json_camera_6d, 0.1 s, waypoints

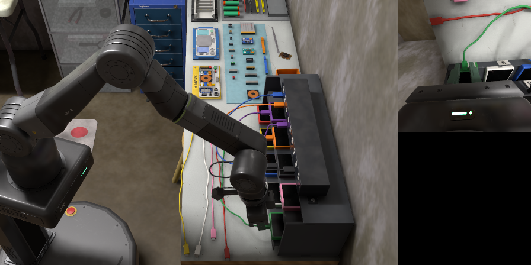R 160 230 1225, 22 63 74, -2 -76 65, 22. Camera 1158, 0 -65 -76
{"arm": {"position": [0.160, 0.230, 1.225], "rotation": [-0.975, 0.158, 0.157, -0.019, -0.760, 0.650], "gripper": 0.022}}

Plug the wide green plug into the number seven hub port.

{"arm": {"position": [0.113, 0.192, 1.188], "rotation": [-0.965, 0.256, 0.061, -0.159, -0.751, 0.641], "gripper": 0.022}}
